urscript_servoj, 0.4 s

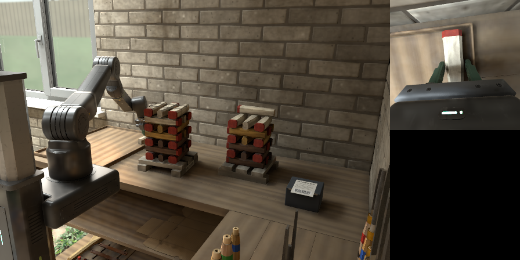R joints -22 78 43 -12 41 30, 809 207 28, 34 0 -94, 0 -100 0, 47. Torso joints 518. Base. Camera -689 -893 625, 84 45 -29, 48 -88 1
servoj([-0.3903, 1.3590, 0.7569, -0.2059, 0.7073, 0.5231])
rq_move(146)
set_torso([0.518])
set_base([0.000, 0.000, 0.0000])

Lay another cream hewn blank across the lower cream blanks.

rq_move(194)
set_base([0.000, 0.000, 0.0002])
